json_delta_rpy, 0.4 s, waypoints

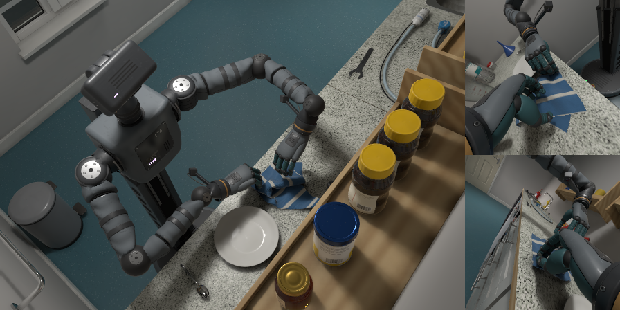R 337 163 960, 12 46 -88, 22 85 48, 0, tips 16 41 123, 19 56 125, 5 53 125, -13 48 121, -28 50 109. L 408 261 1003, 1 -1 -100, 12 99 -1, 45, tips 15 -17 125, 21 -77 125, 4 -77 125, -12 -77 121, -28 -79 109. Camera 866 -317 2136, -45 36 -82, 76 64 -14

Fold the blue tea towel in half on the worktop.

{"right": {"position": {"x": 0.6, "y": -0.5, "z": 0.7}, "rotation": {"roll": -0.1, "pitch": 0.0, "yaw": 0.0}, "thumb": {"thumb_x": 3.5, "thumb_y": 30.2, "thumb_z": -16.4}, "index": {"index_x": 0.3, "index_y": -20.7, "index_z": -9.7}, "middle": {"middle_x": 0.4, "middle_y": -9.2, "middle_z": -4.9}, "ring": {"ring_x": 0.3, "ring_y": 0.1, "ring_z": 0.4}, "little": {"little_x": 0.1, "little_y": 0.0, "little_z": 0.0}}, "left": {"position": {"x": -41.9, "y": 15.9, "z": -10.4}, "rotation": {"roll": -0.2, "pitch": 0.4, "yaw": 1.9}, "thumb": {"thumb_x": 0.2, "thumb_y": 0.6, "thumb_z": 0.1}, "index": {"index_x": 0.0, "index_y": -0.1, "index_z": 0.0}, "middle": {"middle_x": 0.0, "middle_y": -0.1, "middle_z": 0.0}, "ring": {"ring_x": 0.0, "ring_y": -0.2, "ring_z": 0.0}, "little": {"little_x": 0.1, "little_y": -0.2, "little_z": 0.0}}}
